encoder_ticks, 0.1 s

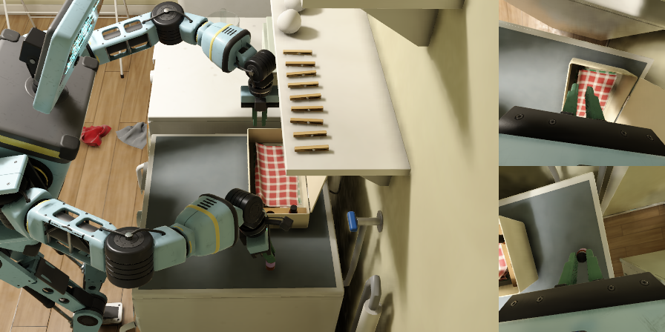R joints 125 38 -112 86 -96 62 -129, 640 -242 80, 35 0 -94, -1 -100 0, 17. L joints 126 27 -107 67 -76 83 -53, 627 209 127, 1 0 -100, 100 -1 1, 15. Torso joints 425. Base. Camera 539 -1135 1359, 3 68 -73, 100 -3 2
3473,2476,775,3022,952,2752,585,17,3485,2350,834,2807,1181,2993,1450,15,425,0,0,2048

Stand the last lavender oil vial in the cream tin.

3503,2462,794,3022,975,2792,585,10,3485,2350,834,2806,1181,2993,1449,14,425,0,0,2048
